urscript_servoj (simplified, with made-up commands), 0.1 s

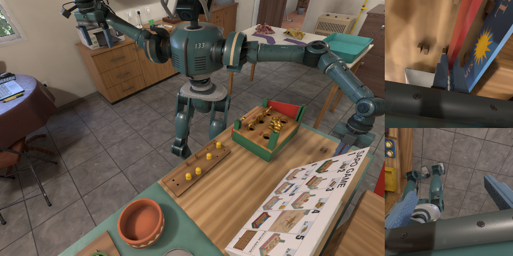R joints 162 57 -121 99 -49 115 -139, 328 -318 444, 0 0 -100, 0 -100 0, 110. L joints 42 97 -59 65 113 -70 120, 316 697 97, 18 -7 -98, 41 91 1, 5. Torso joints 427. Base. Camera 955 399 712, -66 -33 -68, -39 92 -7
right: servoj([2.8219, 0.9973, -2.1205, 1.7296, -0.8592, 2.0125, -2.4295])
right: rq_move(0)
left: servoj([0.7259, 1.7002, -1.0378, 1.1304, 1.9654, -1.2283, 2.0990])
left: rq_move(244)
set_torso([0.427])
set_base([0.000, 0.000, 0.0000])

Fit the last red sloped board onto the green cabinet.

left: servoj([0.7627, 1.7338, -0.9343, 1.1565, 1.9205, -1.3644, 2.0999])
left: rq_move(255)
set_base([0.000, 0.000, -0.0003])
